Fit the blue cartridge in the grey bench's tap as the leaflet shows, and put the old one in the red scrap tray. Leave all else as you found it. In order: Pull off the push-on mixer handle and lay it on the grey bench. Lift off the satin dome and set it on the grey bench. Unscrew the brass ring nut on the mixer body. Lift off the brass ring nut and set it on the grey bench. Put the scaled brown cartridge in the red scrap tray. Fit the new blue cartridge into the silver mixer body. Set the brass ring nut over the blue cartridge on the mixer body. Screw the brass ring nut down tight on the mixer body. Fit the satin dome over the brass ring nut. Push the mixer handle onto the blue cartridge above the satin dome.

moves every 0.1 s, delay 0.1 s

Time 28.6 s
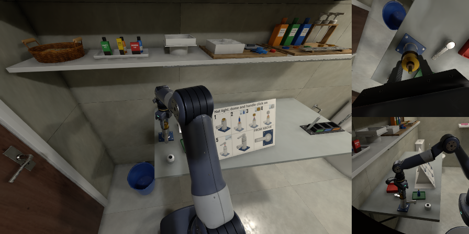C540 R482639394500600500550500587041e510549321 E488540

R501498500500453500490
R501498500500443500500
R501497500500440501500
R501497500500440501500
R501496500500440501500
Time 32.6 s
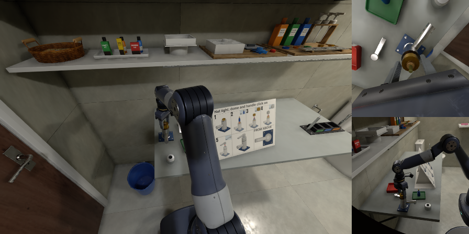C540 R483639394500600500428500430052e510549320 E488540

R500499499500558499500
R500499499500559500500
R501499499500559500500
R501499499500559500500
R501500500500559500500
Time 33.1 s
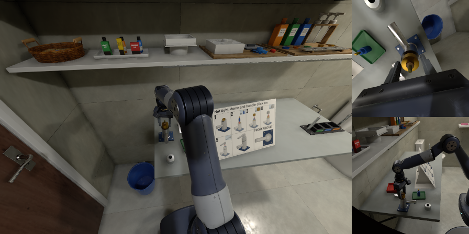C540 R482638394500600500406500534052e510549320 E488540

R501500500501559499500
R501499499501559499500
R500499499500559500500
R501499499500559500500
R501500499500559499500
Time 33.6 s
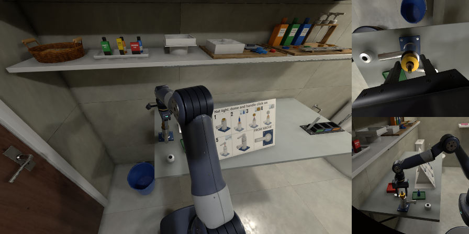C540 R482639394500600500478500598052e510549321 E488540

R501499499501559499500
R501499499501545500460
R501499499500521500460
R501499499500506500460
R501499500500500500460
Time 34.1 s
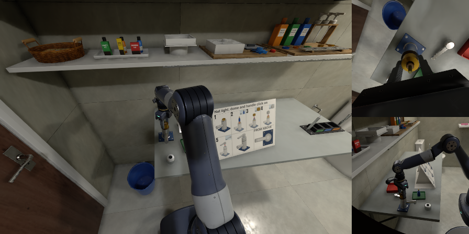C540 R483639394500600500551500586041e510549320 E488540

R501499500500499500490
R501499500501500500490
R501499500500487500490
R501499500500463500500
R501498500500446501500
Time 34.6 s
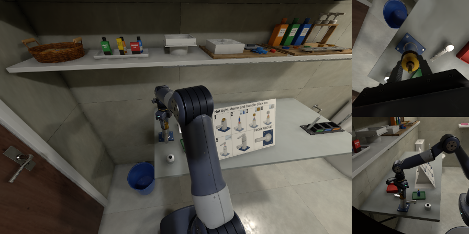C540 R483639394500600500527500596041e510549321 E488540

R501498500500441501500
R501497500500441501500
R501497500499440501500
R501496500499440501500
R501496500499440501500
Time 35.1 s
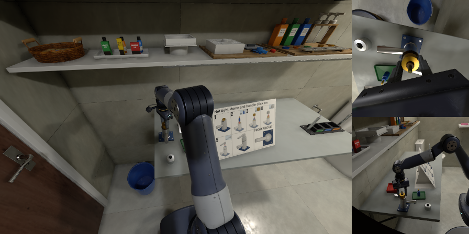C540 R483639394500600500426500567041e510549320 E488540

R501496500499440501500
R501496500500441501500
R501496500500441501500
R501496500500440501500
R501496500500441501500
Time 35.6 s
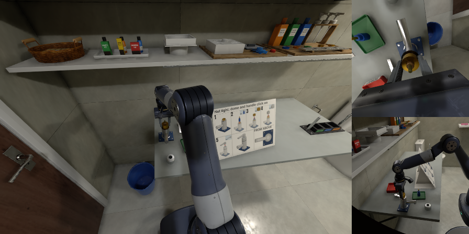C540 R483638394500600500404500473041e510549320 E488540

R501496500500441501500
R501496500499440501500
R501496500499440501500
R501496500499441502500
R501496500499441502500
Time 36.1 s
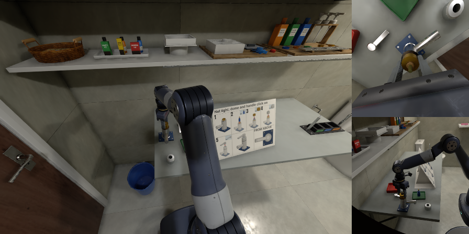C540 R483638394501600501493501400041e510549320 E488540

R501496500499440501500
R501496500499441501500
R501496500499441501500
R501496500499441500500
R501496500499455500500
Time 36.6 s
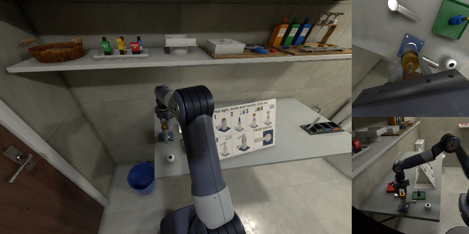C540 R482638394500600501587500451041e510549320 E488540

R501496500499478500500
hold
R501496500500499500500
hold
hold
R501496500500500500511
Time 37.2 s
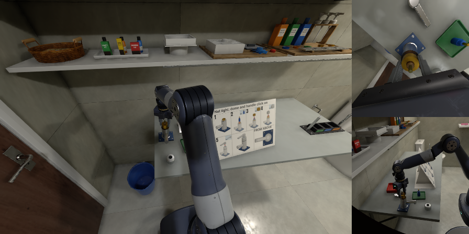C540 R482638394500600500595500469041e510549320 E488540

hold
hold
hold
R501500499500514499500
R501500499500537499500
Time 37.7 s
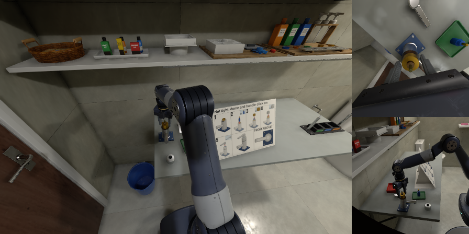C540 R483638394500600500594500466052e510549320 E488540

R500500499500553500500
R501500499500558500500
R501500499500559499500
R501500499500559499500
R500500499501559499500
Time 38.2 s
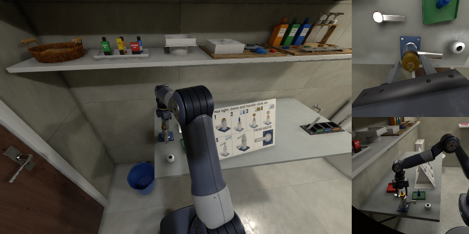C540 R483638394500600500532500405052e510549320 E488540

R501500499501559499500
R501500499500559500500
R501499500500559500500
R501499500500559500500
R500499499500559499500
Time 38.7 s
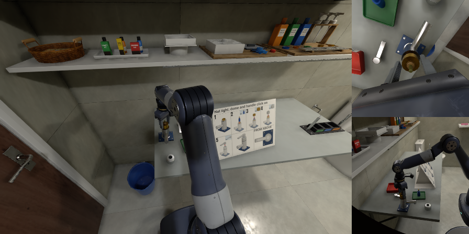C540 R483638394500600500421500439052e510549321 E488540

R501499499500558499500
R501500499501559499500
R501500499501559500500
R500499499501559500500
R501499499500559500500
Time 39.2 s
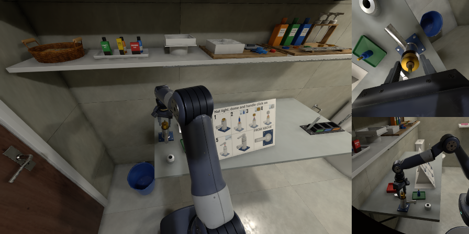C540 R482638394500600500406500533052e510549320 E488540

R501499499500559500500
R501499499500559499500
R501499499500559499500
R500499499501559500500
R501499499501558500500
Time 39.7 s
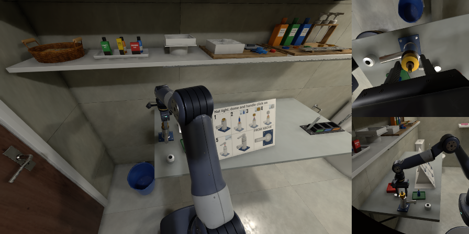C540 R483638394500600500500500600052e510549320 E488540

R501499499500546500460
R501500499500522500460
R501500500500506500460
R501499500500500500490
R501499500500486500490
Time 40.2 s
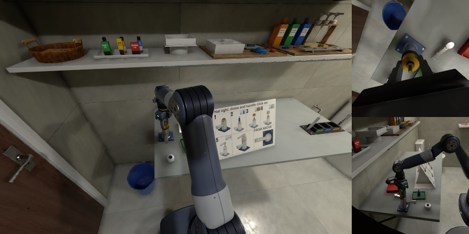C540 R482638394500600500551500586041e510549320 E488540

R501499500500462500490
R501498500500446500500
R501498500500441501500
R501497500500441501500
R501497500500441501500
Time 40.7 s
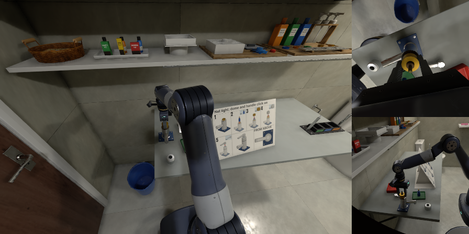C540 R483638394500600500483500599041e510549320 E488540

R501497500500441501500
R501496500500440501500
R501496500500440501500
R501496500500441501500
R501496500500440501500
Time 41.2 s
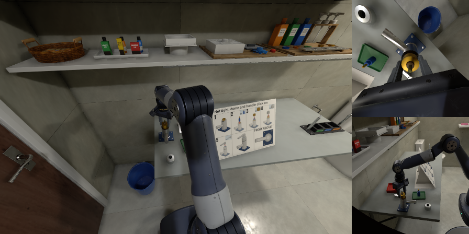C540 R483638394500600500402500517041e510549320 E488540

R501496500500440501500
R501496500500440501500
R501496500499440501500
R501496500499441501500
R501496500499441501500
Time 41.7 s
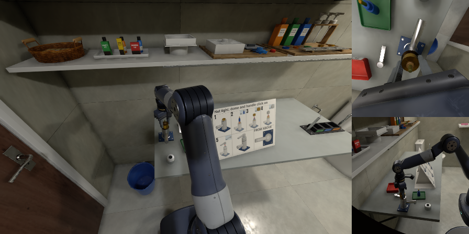C540 R483638394501600500442501419041e510549320 E488540

R501496500499441502500
R501496500499440502500
R501496500499440501500
R501496500500441501500
R501496500500440501500
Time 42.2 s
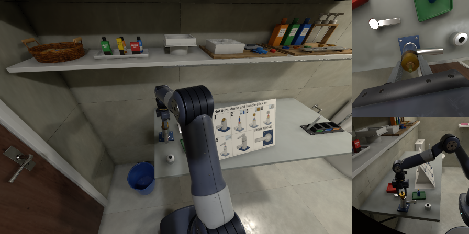C540 R482638394500600500547500412041e510549320 E488540

R501498500499440500500
R501499499500455500500
R500499499500478500500
hold
hold
